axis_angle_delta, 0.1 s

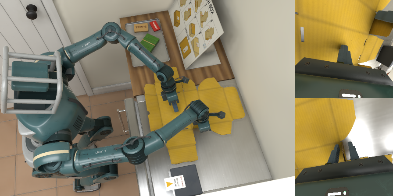R 682 -138 28, 26 -2 -96, -3 -100 1, 28. L 572 -26 16, 18 -47 -86, -3 -88 48, 0. Base. Camera 373 -557 1262, 5 44 -89, 98 -18 -3

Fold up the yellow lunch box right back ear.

right position: 0.4 0.0 -1.0; rotation: 0.26 0.95 -0.18 0.2
left position: 0.1 0.1 -3.0; rotation: 0.93 0.37 0.07 2.1; gripper: 0.0
base: 0.0 0.0 0.0
